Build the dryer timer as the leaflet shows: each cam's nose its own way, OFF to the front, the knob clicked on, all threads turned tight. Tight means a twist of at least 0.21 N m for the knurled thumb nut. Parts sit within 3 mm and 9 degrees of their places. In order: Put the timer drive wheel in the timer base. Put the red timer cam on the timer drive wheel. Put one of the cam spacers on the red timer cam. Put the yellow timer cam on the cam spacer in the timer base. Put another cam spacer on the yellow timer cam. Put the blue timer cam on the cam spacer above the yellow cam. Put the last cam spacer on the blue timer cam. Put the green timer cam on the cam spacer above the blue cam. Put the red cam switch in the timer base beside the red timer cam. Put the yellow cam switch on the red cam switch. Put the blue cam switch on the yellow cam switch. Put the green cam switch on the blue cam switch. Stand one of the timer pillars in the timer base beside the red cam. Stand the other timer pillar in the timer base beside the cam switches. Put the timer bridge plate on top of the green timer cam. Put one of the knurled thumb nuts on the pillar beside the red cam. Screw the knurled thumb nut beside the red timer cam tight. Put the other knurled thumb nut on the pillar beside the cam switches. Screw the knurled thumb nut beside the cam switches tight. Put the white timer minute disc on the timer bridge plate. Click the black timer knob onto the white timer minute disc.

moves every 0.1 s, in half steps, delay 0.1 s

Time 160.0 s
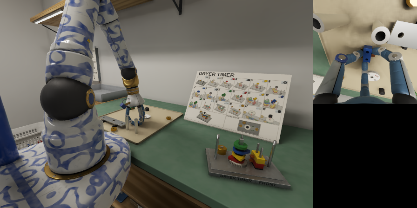C516 R478574420515599498446510584029t500487647i524514647m476513647e450446376

hold
Ri494496498
hold
hold
R502488498m504498499
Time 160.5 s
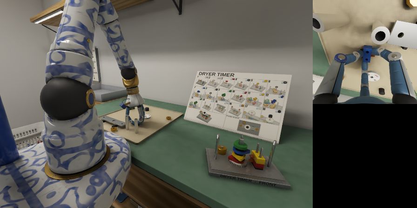C516 R478574420515599498446510584027t500488646i523513647m477513646e450446376

R506474496i495497498
R522460484500498500500
R541454467500496500500
R565460447500494500500
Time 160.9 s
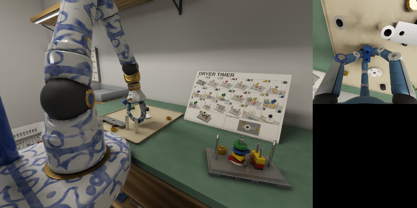C516 R481567418515599499445510583027t500488646i523513647m477513646e451444371

R585468433500494500500
R593474428500494500500
R595474426500492500500t500503498i494497498m505498498
R595474426498492498500t500504498i494496498
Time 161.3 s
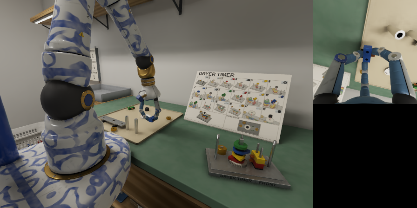C516 R502560401514599501440508580027t500488646i523513647m477513646e457440356

R597474424498492498500
R597474426500492500500
R597474424500492500500
R597474424498494498500
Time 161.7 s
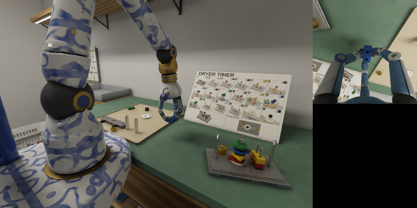C516 R523554385514599502435508576027t500488646i523513647m478513646e461439351

R595474426498494498500
R595474426498492498500
R593476426500492498500
R595474424500492498500e546516509
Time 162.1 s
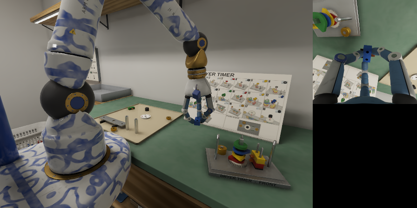C516 R544548369514599502431508572027t500488646i523513647m478513646e470441351

R595474426498492498500
R595474426498492498500
R593476426500492500500
R583484433500494500500
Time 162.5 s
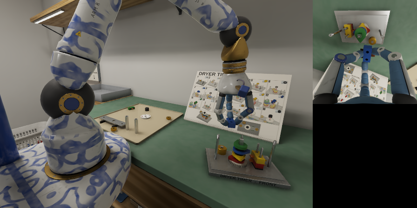C516 R563543354513599503427508568027t500488646i523513647m478513646e479444352

R571498445500494498500
R549518463
R528534478500498498500
R512532492
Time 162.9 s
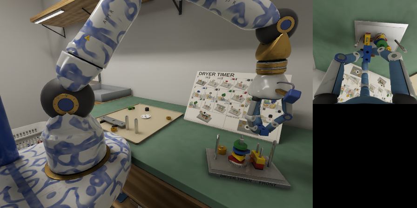C516 R577546343513599504425507565027t500488646i523513647m478513646e494452350

R502520498
R498512500
hold
R500502502t501503499i493497497m504497499
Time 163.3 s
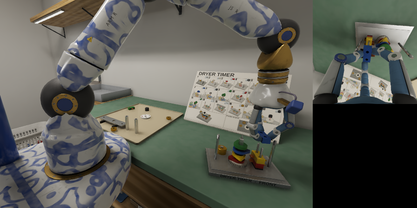C516 R577549343513599504425508565027t500488646i523513647m478513646e495453350

hold
hold
hold
hold
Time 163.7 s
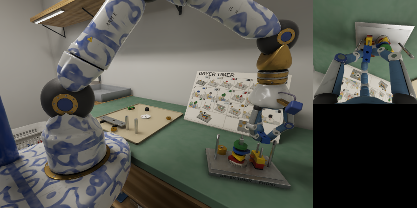C516 R577549343513599504425508565027t500487646i522513646m477512646e495453350

R500504500500500502500
R500508498500500504500
R500510498500500504500
R500510500
R500510500500502502500
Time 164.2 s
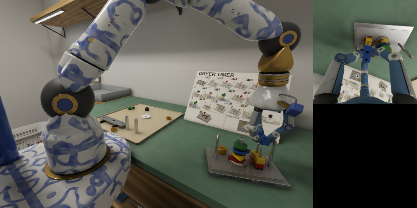C516 R577551343511599504425506565027t500487646i522513646m477512646e497454350

R500510500i495496498m506499498
R502510500
R500512500
R500512500
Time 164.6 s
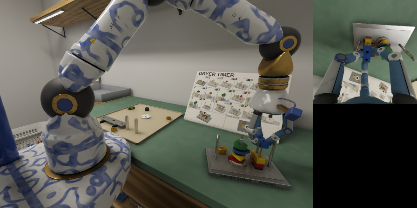C516 R577553343510599504425505566027t500487646i522513646m477513646e498455350

R500510500
R500506500
hold
hold
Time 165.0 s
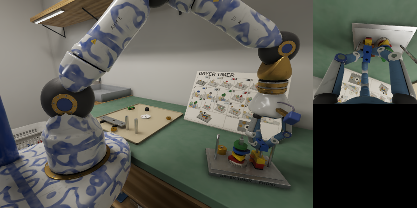C516 R577556343510599504425505566027t500487646i523513646m478513646e499456351

R500514500
R500528500
R500528498
R498522498t500503499i495497499m503498499
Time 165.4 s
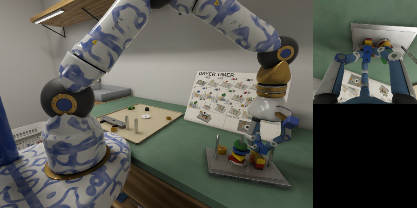C516 R577559343510599504425505566027t500487646i523513646m478513646e500457351

R498512500t500501500i499499500m501499500
Rt500499500i501500500m500501500
R500500500t500498500m499501500
Rt500498500i502501500m499501500
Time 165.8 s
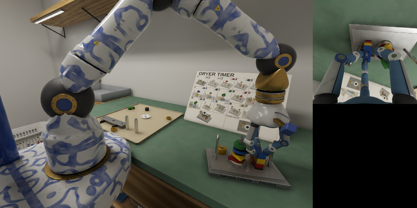C516 R577562343510599504425505566029t500487647i523513647m476513647e501457351

Rt500497500i502501500m498501500
Rt500493500i505503500m495503500
Rt500485500i507504500m493504500
Ri505503500m495503500
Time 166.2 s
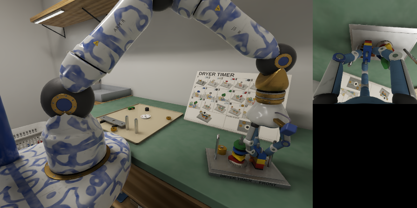C516 R577562343510599504425505566035t500483647i526515647m474515647e501458351

Ri501501500m499501500
Rt500497500i498499500m502499500
Ri497498500m503498500
Ri497498500m503498500
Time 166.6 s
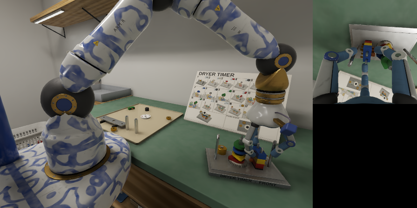C516 R577562343510599504425505566049t500470647i529517647m470517647e501458351

hold
hold
hold
R500486500
R500470500
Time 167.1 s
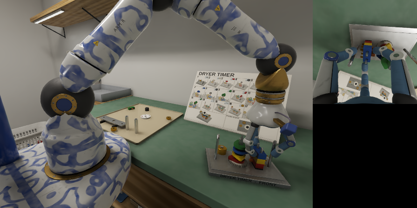C516 R577562343510599504425505566045t500470647i526515647m473515647e501458351

R498446500e480484502
R494428504t500497500i502501500m498501500e472478502
R482432520502506502500e464476505
R469450539502514504500
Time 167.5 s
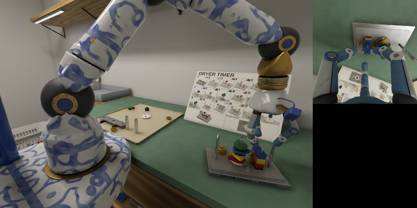C516 R576549344511599504426505567047t500468647i527516647m473516647e494452351

R451478559502520504500
R437498575504526506500
R429508583504530508500
R429512585504530506500
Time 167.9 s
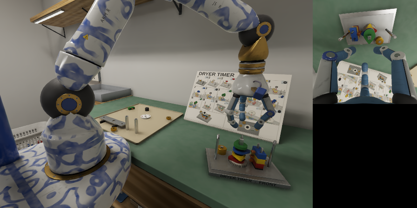C516 R564545358508600505438501579050t500467647i528516647m472516647e484447355

R428512587504530506500
R426512587502530508500
R427512585502530508500
R427512585504532508500e464494525
